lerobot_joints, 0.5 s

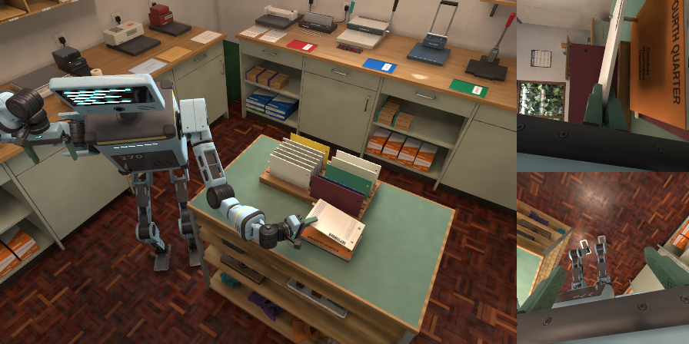R joints 164 40 -85 98 -49 115 -111, 382 -202 434, 0 0 -100, 0 -100 0, 110. L joints 76 9 33 58 -98 -77 -21, 519 677 103, -32 94 -12, -8 -15 -99, 4. Torso joints 371. Base. Camera 1313 334 1166, -72 11 -69, 15 99 0
{"right_j1.pos": 163.6, "right_j2.pos": 40.5, "right_j3.pos": -85.1, "right_j4.pos": 98.4, "right_j5.pos": -48.6, "right_j6.pos": 115.3, "right_j7.pos": -110.9, "right_grip.pos": 100, "left_j1.pos": 75.9, "left_j2.pos": 9.0, "left_j3.pos": 33.0, "left_j4.pos": 58.0, "left_j5.pos": -97.9, "left_j6.pos": -77.2, "left_j7.pos": -20.7, "left_grip.pos": 4, "t1.pos": 370.9, "forward.pos": 0.0, "left.pos": 0.0, "turn_left.pos": 0.0}

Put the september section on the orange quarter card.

{"right_j1.pos": 163.6, "right_j2.pos": 40.5, "right_j3.pos": -85.1, "right_j4.pos": 98.4, "right_j5.pos": -48.6, "right_j6.pos": 115.3, "right_j7.pos": -110.9, "right_grip.pos": 100, "left_j1.pos": 74.6, "left_j2.pos": 9.9, "left_j3.pos": 32.6, "left_j4.pos": 52.3, "left_j5.pos": -97.8, "left_j6.pos": -77.7, "left_j7.pos": -14.4, "left_grip.pos": 40, "t1.pos": 370.9, "forward.pos": 0.0, "left.pos": 0.0, "turn_left.pos": 0.0}
